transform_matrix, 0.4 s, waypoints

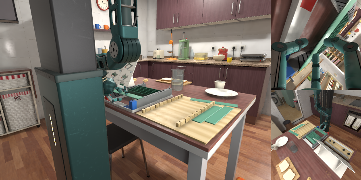R 244 242 69, 82 4 -57, 57 4 82, 41, tips 0 -29 152, 25 14 152, -25 14 152. Base. Camera -252 -448 322, 64 73 -26, 75 -66 -2
matrix: -0.055 0.568 0.821 0.244 0.998 0.036 0.042 0.242 -0.006 0.822 -0.569 0.069; gripper: 0.041; thumb: 0.000 -0.029 0.152; index: 0.025 0.014 0.152; middle: -0.025 0.014 0.152
base: 0.000 0.000 0.000

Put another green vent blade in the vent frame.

matrix: -0.055 0.569 0.820 0.266 0.998 0.036 0.042 0.243 -0.006 0.821 -0.571 0.068; gripper: 0.040
